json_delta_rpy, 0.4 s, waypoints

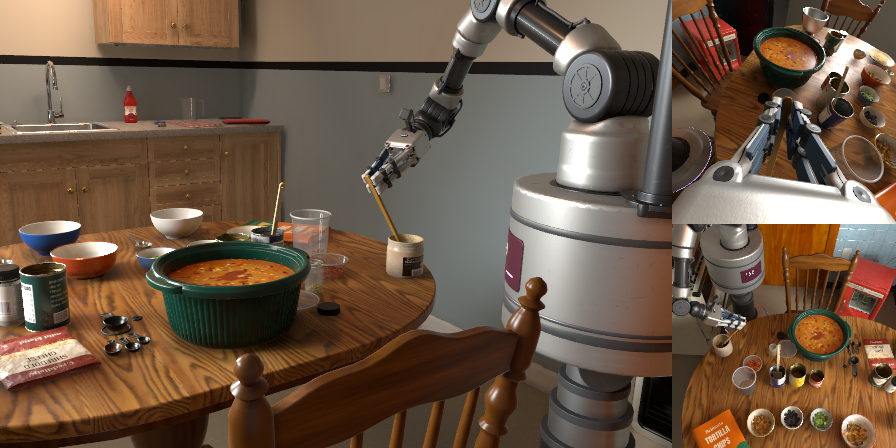R 439 -287 244, 49 66 -56, 80 -60 -1, 15. Camera 292 1090 483, 16 -96 -24, -98 -17 2

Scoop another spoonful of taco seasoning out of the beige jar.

{"arm": {"position": {"x": -0.5, "y": 0.0, "z": -0.9}, "rotation": {"roll": -0.4, "pitch": -0.1, "yaw": 0.2}, "grip": 0.00}}
